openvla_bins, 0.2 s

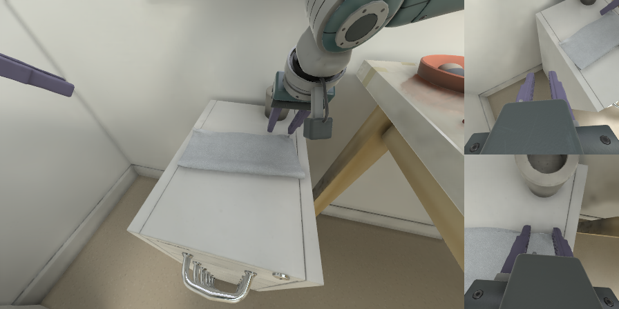R 111 -60 349, 5 31 95, 99 11 -9, 35. L -236 -95 206, 39 10 91, 81 44 -40, 22. Head -32 48. Camera 248, 0 -67 -74

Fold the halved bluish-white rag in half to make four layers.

130 138 107 136 130 126 110 128 128 128 128 128 128 71 128 128
